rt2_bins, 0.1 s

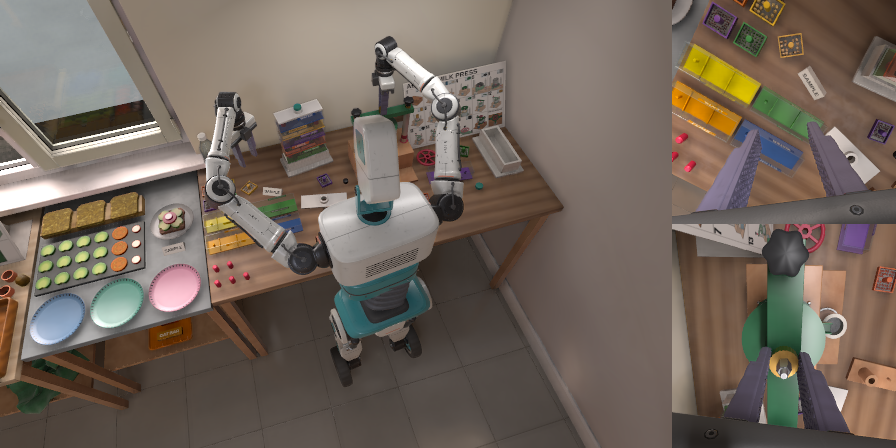R 568 -263 316, 0 0 -100, -97 23 0, 30. L 539 293 308, 0 0 -100, 56 -83 0, 53. Base. Camera -533 294 1391, 52 -15 -84, -36 -93 -5

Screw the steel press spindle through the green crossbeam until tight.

0 128 128 128 128 128 91 207 128 128 128 128 128 128 150 128 128 128
